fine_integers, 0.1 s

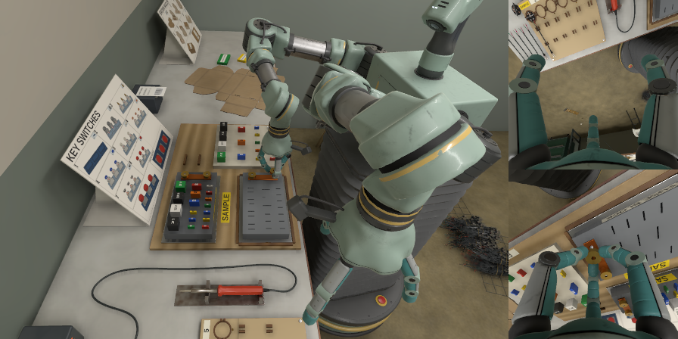R 388 -49 83, 0 0 -100, 92 39 0, 19, tips 0 -17 146, 16 9 146, -15 9 146. L 430 439 353, 0 0 -100, 0 -100 0, 142, tips 0 82 147, 71 -41 147, -71 -41 147. Base. Camera 617 605 754, -17 -69 -70, -98 21 4
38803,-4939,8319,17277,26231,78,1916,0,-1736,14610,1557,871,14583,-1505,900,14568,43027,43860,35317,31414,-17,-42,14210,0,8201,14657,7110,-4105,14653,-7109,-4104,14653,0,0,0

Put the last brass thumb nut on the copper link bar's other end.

38830,-5012,8296,17298,26225,86,422,0,-532,14001,75,16,13745,-33,-26,13757,43026,43879,35312,31422,-15,-39,14210,0,8202,14656,7110,-4105,14653,-7109,-4104,14653,1,15,3
